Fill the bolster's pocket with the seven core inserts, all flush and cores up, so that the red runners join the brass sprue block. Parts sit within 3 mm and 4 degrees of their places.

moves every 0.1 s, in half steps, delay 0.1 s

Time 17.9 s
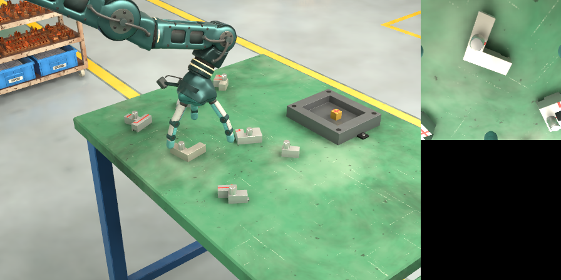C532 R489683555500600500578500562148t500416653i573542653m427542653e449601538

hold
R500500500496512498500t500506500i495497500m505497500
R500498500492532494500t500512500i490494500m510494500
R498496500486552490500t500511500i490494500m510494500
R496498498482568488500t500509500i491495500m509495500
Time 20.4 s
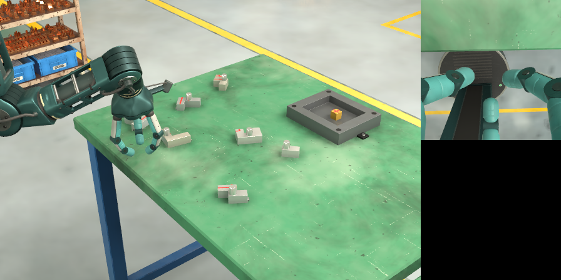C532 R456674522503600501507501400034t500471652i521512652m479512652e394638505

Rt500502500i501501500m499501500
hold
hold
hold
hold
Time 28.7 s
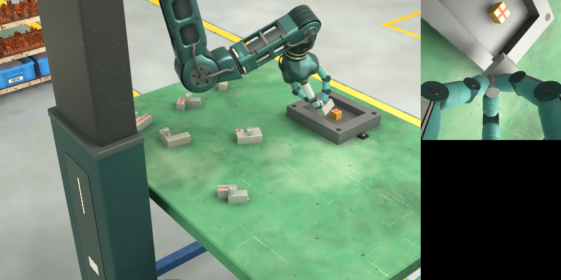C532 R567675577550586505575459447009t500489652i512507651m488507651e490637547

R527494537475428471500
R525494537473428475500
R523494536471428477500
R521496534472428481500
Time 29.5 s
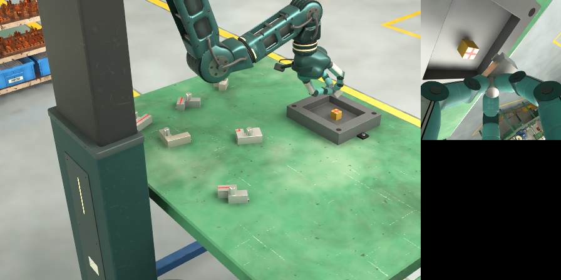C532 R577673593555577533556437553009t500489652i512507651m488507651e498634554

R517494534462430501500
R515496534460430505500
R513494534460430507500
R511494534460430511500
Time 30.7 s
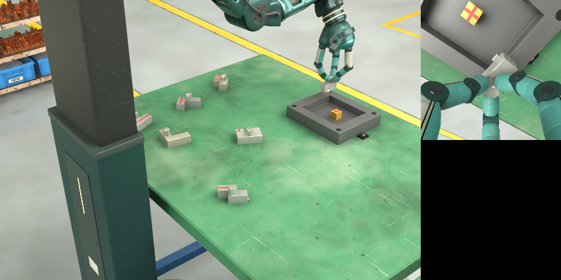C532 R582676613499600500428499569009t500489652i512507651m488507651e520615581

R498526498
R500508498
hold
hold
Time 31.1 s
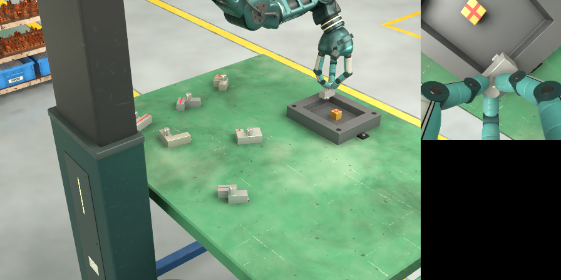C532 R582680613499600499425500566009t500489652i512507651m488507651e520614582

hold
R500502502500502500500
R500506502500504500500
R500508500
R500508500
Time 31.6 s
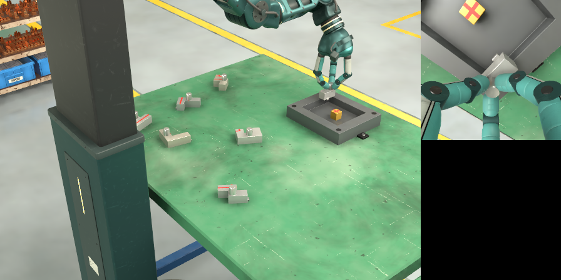C532 R582681614499600499426500568009t500489652i512507651m488507651e520614582

R500508500
R500510500
R500510500
R500510500
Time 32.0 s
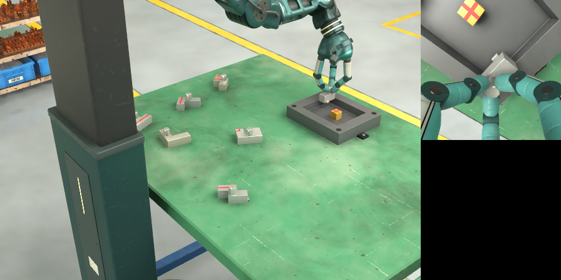C532 R582684613499600499426500568009t500489652i512507651m488507651e521613583

R500510500
R500510500
R500510500i469483475m530484476
R500510500i469483475m531484476
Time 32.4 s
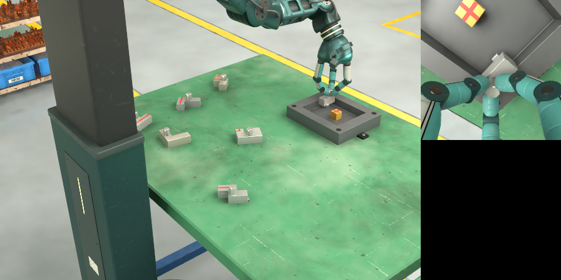C532 R582686613499600499426500568009t500489652i512507651m488507651e521613583

R500510500i469483475m531484476
R500508500i469484475m531484476
R500504500i469484475m531484476
Ri469484475m531484476
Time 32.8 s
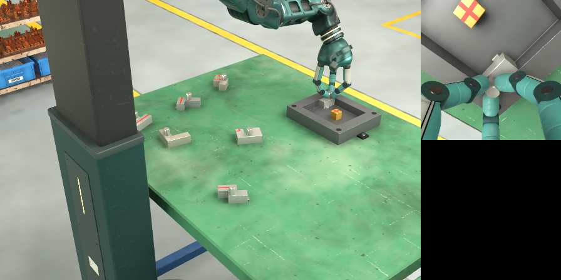C532 R582688613499600499426500568009t500489652i512507651m488507651e522612584

Ri469484476m531484476
Ri469484476m531484476
Rt500517490i476487483m524487483
Rt500506497i491495495m509495495
R498498500t500499500i501500500m499500500
Rt500499500
Rt500499500i501501500m499501500
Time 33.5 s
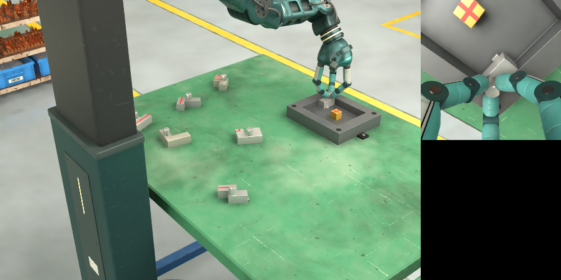C532 R582688613499600499426500568012t500488652i513508652m487508652e522612584

Rt500498500i501501500m499501500
Rt500493500i505503500m495503500
Rt500487500i509505500m491505500
Rt500490500i507504500
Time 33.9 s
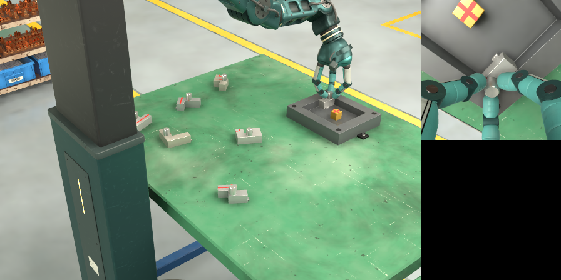C532 R582688613499600499426500568017t500484652i515509652m485509652e522612584

Rm496502500
R500494500
R500472500
R488454500500498500500
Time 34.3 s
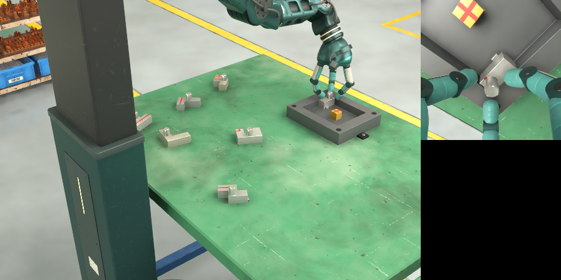C532 R582687613499600499426500568034t500474652i522513652m478513652e522612584

R446462505500490502500
R404478510498482502500
R380492511498474500500
R374500511500470500500
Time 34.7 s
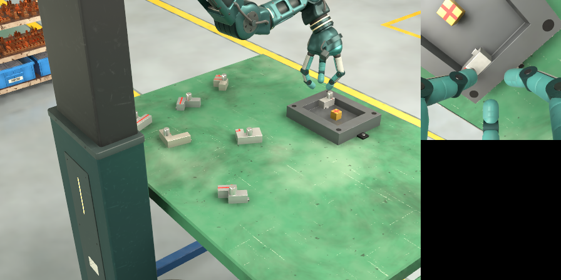C532 R571680614499600499422500563034t500474652i522513652m478513652e512621579

R370504511500468500500
R370504513500468500500
R370504513500466502500
R368502513500464502500
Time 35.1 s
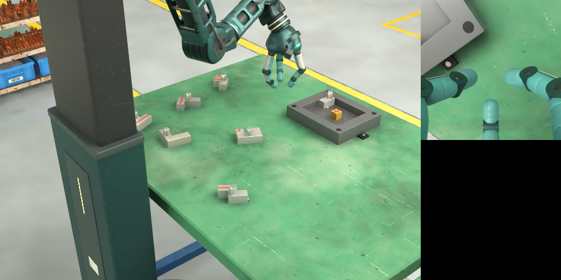C532 R544680617501600499410501543034t500474652i522513652m478513652e493632570

R366502513500464502500
R366504513500464502500
R368504517500464502500
R370504519500464502500
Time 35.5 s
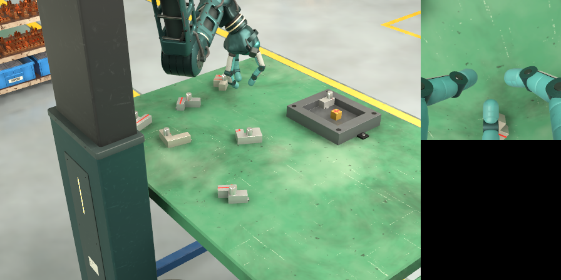C532 R515680620501600499402501518034t500474652i522513652m478513652e481636561

R372504521502464502500
R380506517502466504500
R410510504502476504500
R444514493500486502500
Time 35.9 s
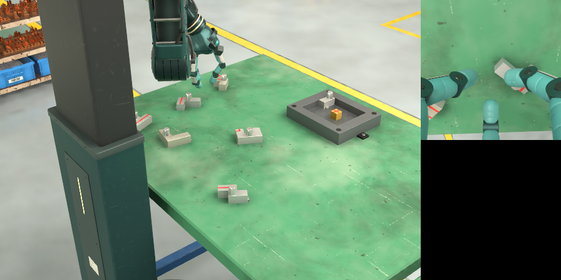C532 R488681623501600500400501492034t500474652i522513652m478513652e475637557

R474510493
R494504498500498502500
hold
hold
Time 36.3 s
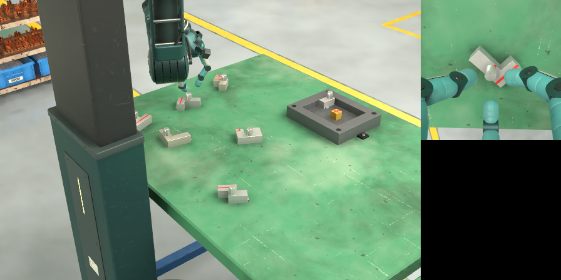C532 R481683622501600500401500485034t500474652i522513652m478513652e474637556

hold
hold
R498500500
R498502500
hold
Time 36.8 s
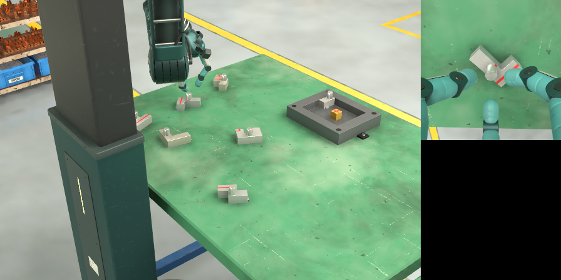C532 R481683622500600500401500485034t500474652i522513652m478513652e474637556

hold
R500504500
R500520502t500504500i496498500m503498500
R500538502
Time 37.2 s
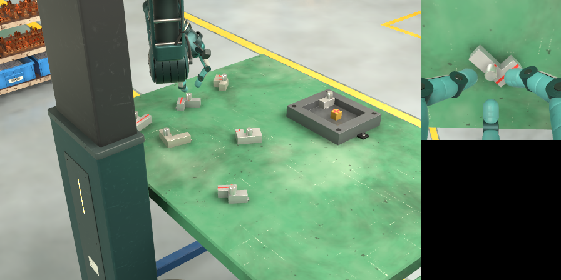C532 R481683622500600500401500485034t500474652i522513652m478513652e474637556

R500540500t500504500m503498500
R500530500t500504500i496498500m504498500
R500516500t500504500i496498500
Rt500504500m504498500
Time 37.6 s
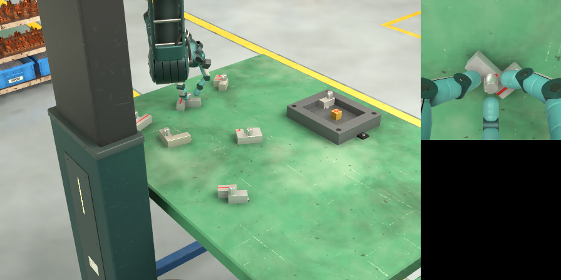C532 R481691623500600500401500485026t500479652i518511652m481511652e474637555

Rt500504500i496498500m504498500
Rt500504500i496498500m504498500
Rt500504500i496498500m504498500
Rt500500501i496498500m504498500
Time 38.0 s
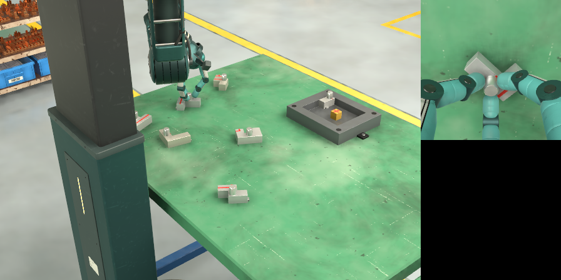C532 R481691623500600500401500485016t500484652i514508652m486508652e474637555

Rt500499500i501500500m504498500
Rt500506497i493496496m506496496
Rt500517491i481489487m518490488
Rt500520490i476486484m522487484
Rt500518490
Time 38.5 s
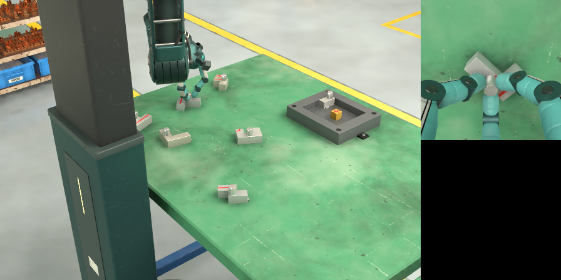C532 R481692623500600500401500485011t500486652i513507652m488507652e474637555

hold
R500494500
R500468500
R504440502502506500500
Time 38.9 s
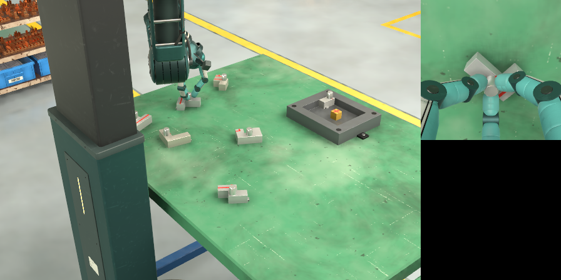C532 R481691622500600500401500485010t500487652i512507652m489507652e474637555

R528434511510530504500t500520489i475486482m524486482
R552450519518558510500t500522487i472484479m527485479
R564468521524570515500t500524485i469483476m530483476
R566480517530572515500i469483476
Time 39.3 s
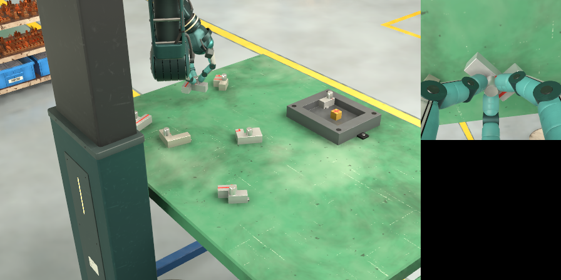C532 R488679626497599510401495514010t500487652i512507652m489506651e475637558

R564486513534572515500i470483476
R560490509536570517500i469483476m529484476
R556492505534572517500
R556492501534572517500
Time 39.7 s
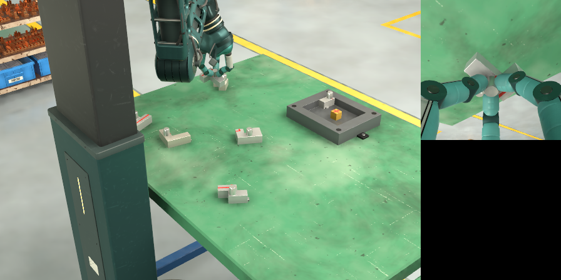C532 R502676629497593538424473559010t500487651i512507652m489506651e478637556

R556492501532572517500
R554494501530574519500
R552494499528574521500
R552494497527574523500
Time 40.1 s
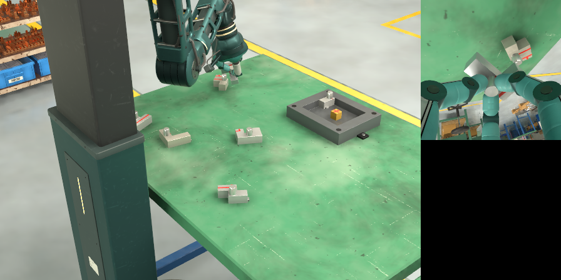C532 R514675630511582557469449580009t500487651i512507652m489506651e480637553

R552494495525574523500i469484476m529484477
R552494495523576526500i469484476m529484477
R550494493523576526500i469484476m530484477
R550494493521576528500i469484476m530484477
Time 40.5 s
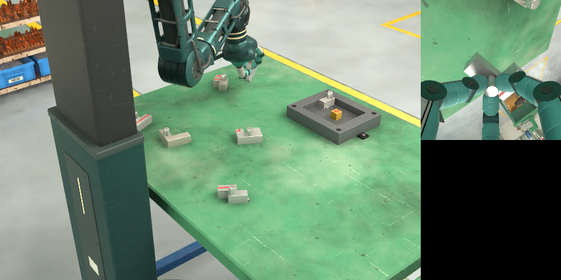C532 R526674630530575559525434571009t500487651i512507652m489506651e481637553

R550494491517576530500i469484476m530484477
R550494489515576530500i469484476m530484477
R550494487513574530500i469484476m530484477
R550494487511574530500i469484476m530484477
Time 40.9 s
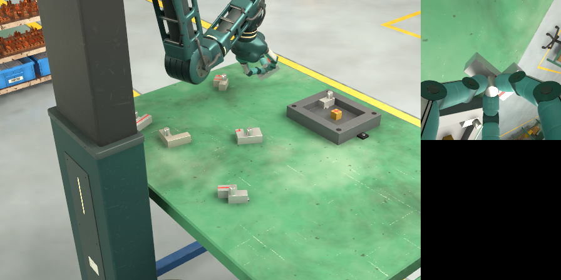C532 R537674627544577547571439535009t500487651i512507652m489506651e485637556

R550492487509576532500i468484476m530484477
R550492485507576532500i468484476m530484477
R548494483505576530500i468484476m530484477
R548496481505576530500i468484475m530485476
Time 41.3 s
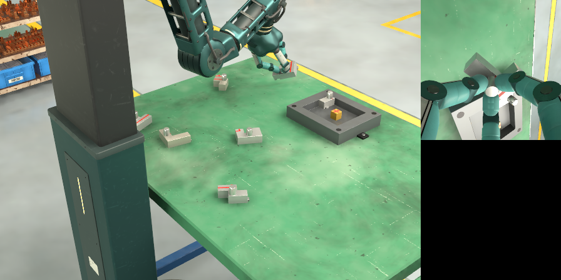C532 R548673624545586525589458485009t500488651i512507652m489506651e493634561

R546494481507576530500i468484475m530485477
R544494479507576528500i468484475m530485477
R542494477505578526500i468484475m530485477
R542496477505578526500i468485475m530485477
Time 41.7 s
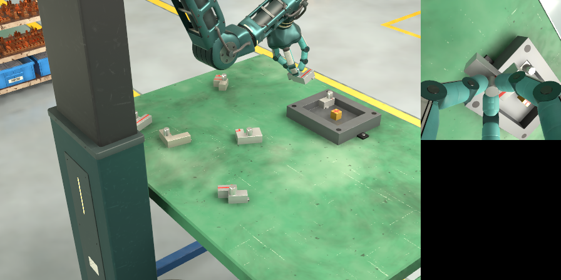C532 R558672619533594505573478435009t500488651i512507652m489506651e501631564

R540496477507578524500i468485475m530485477
R537496475506580520500i468485475m530485477
R535498471506580518500i468485475m530485477
R533498471508580516500i468485475m530485477
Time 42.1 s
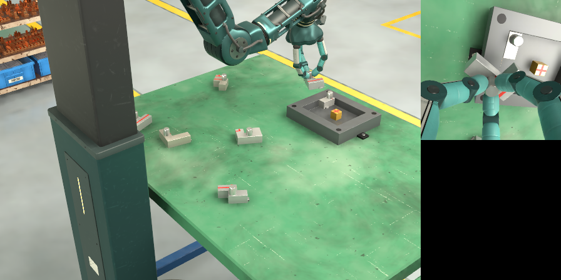C532 R566672614515599494525491404009t500488651i512507652m489506651e508629565

R531500469508580512500i467485475m530485477
R529502467508582510500i467485475m530485477
R527508465508582506500i467485475m530485477
R525516467506576502500i467485475m530485477
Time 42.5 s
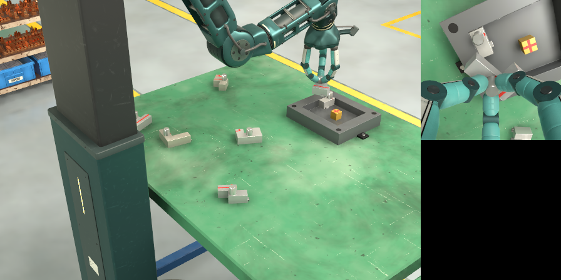C532 R573673607501600496465497406009t500488651i512507652m489506651e510629562

R516530478504550500500i467485475m530485477
R504538492502522500500i467485475m530486477
R498526498i467485474m531486476
Ri467485474m531486476
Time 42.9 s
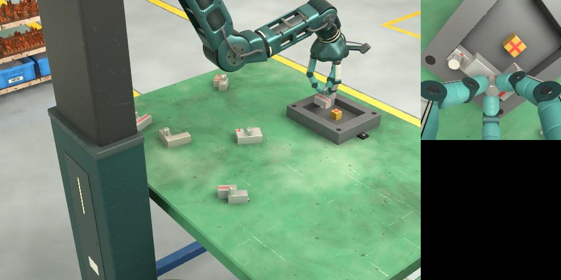C532 R576680603499600499438499422009t500488651i512507652m489507651e507630560

Ri467486474m531486476
Ri467486474m531486476
R500498500498500500500t500522486i467486474m531486476
R500500500494502500500i467486474m531486476
R502504500492504502500i467486474m531486476
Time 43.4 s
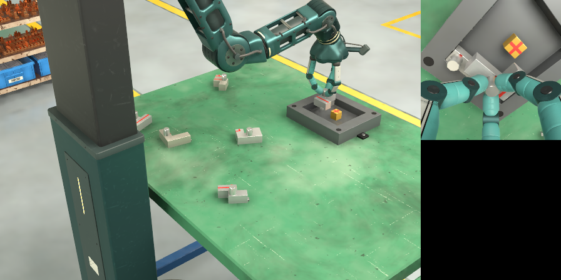C532 R576681603500600498438498422009t500488651i512507652m489506651e507630559

R502506500i467486474m531486476
R500508500i467486474m531486476
R498510498i466486474m531486476
R498510498t500522487i466486474m531486476
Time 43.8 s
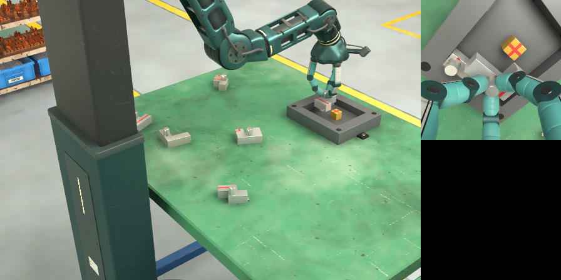C532 R576682603499600495437495423009t500488651i512507652m489506651e508630561

R500508498i466486474m531486476
R500508500i466486474m531486476
R500508500i466486474m531486476
R500508500i466486474m531486476
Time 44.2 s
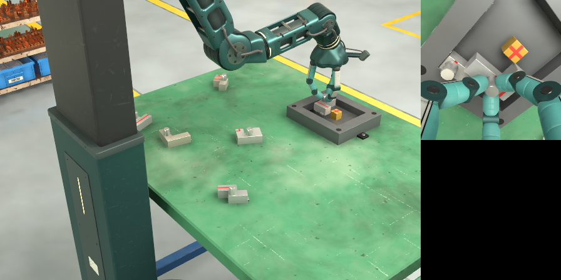C532 R576685603499600495437495423009t500488651i512507652m489506651e508630560

R500508500i466486474m531486476
R498508500i466486474m531486476
R498508500i466486474m532486476
R500508500i466486474m532486476
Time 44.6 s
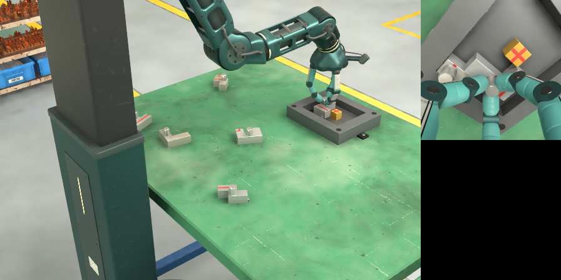C532 R576687603499600495437495423009t500488651i512507652m489506651e508630560

R500504500i466486474m532486476
Rt500521487i466486473m532486475
Ri466486473m532486475
Ri466486473m532486475
R500504498t500516491i474488482m525489483
R500502498t500506497i490496495m509496495
